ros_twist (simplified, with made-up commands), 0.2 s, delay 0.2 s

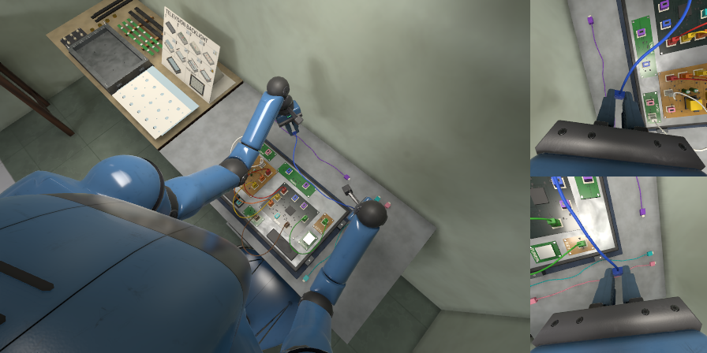R 535 -101 201, 28 14 -95, 96 -4 28, 17. L 622 285 219, 9 -27 -96, -91 37 -19, 17. Base. Camera 153 -95 1155, 24 31 -92, 70 -71 -6

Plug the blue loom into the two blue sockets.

right_twist: {linear: {x: 0.000, y: 0.000, z: 0.000}, angular: {x: 0.00, y: 0.00, z: 0.00}}
right_gripper: {position: 0.000}
left_twist: {linear: {x: 0.000, y: 0.000, z: 0.000}, angular: {x: 0.00, y: 0.00, z: 0.00}}
left_gripper: {position: 0.000}
cmd_vel: {linear: {x: 0.000, y: 0.000}, angular: {z: 0.00}}
